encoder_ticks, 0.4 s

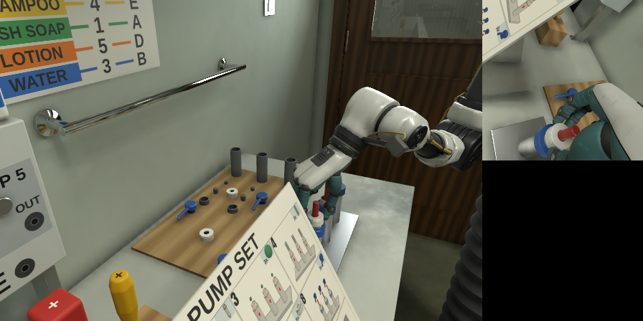R joints 7 9 112 -5 -83 21, 460 -302 131, -1 0 -100, 94 -35 -1, 25, tips 14 26 124, 24 66 125, 6 66 126, -10 43 56, -22 42 51. Torso joints 374. Base. Camera 891 59 515, -53 -73 -43, -81 59 -3
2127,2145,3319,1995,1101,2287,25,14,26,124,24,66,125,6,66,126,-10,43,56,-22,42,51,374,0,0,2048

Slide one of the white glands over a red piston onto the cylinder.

2127,2145,3320,1995,1100,2287,42,14,17,125,24,76,126,6,76,126,-10,42,57,-22,41,52,374,0,0,2048
